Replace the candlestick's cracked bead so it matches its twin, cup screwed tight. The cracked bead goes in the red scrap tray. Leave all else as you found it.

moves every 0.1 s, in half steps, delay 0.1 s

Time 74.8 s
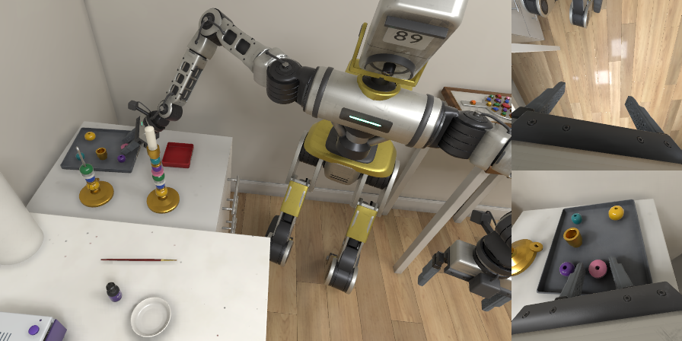C547 R406701455425564486481500598046e482610494 L612653316500600500592500462110e680609337

hold
R498494499
R498482499
R502466488500496500500
R502450465500488500500
R501444444500482500500
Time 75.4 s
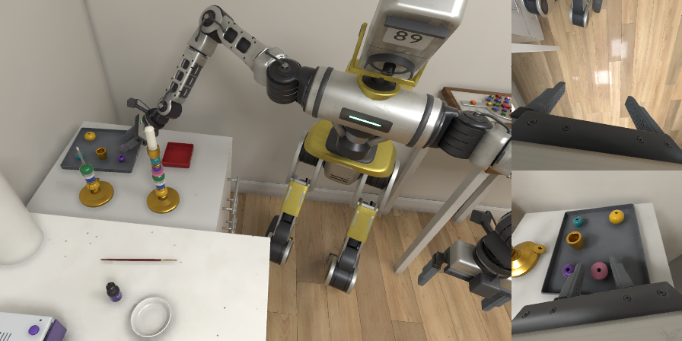C547 R406697454425564485480500598046e483607494 L612653316500600500592500462110e680609337

R500442425500478500500
R498446411500476500500
R496454405500478500500
R494460404500482500500
R493464401498484499500e473488466
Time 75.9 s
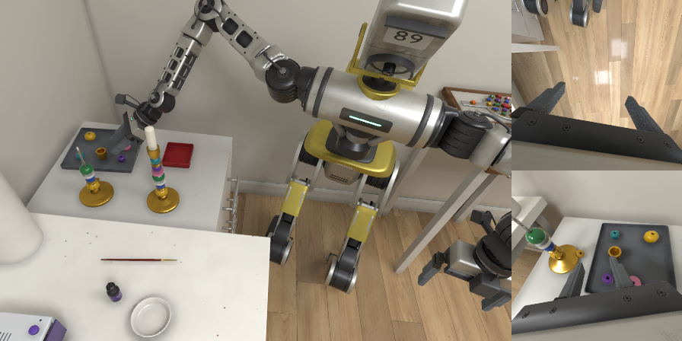C547 R406683434429565471462499593046e479597488 L612653316500600500592500462110e680609337

R490468405497486501500
R487472408499486502500
R479484425500490500500
R471500445500494500500
R466508467
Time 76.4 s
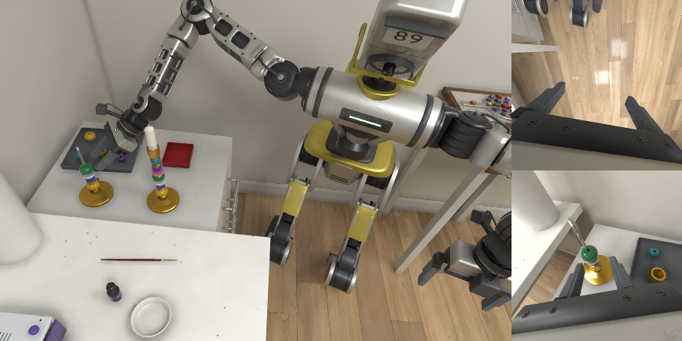C547 R404676411433564463451500587046e471596478 L612653316500600500592500462110e680609337

R474508482
R484504491
hold
hold
hold
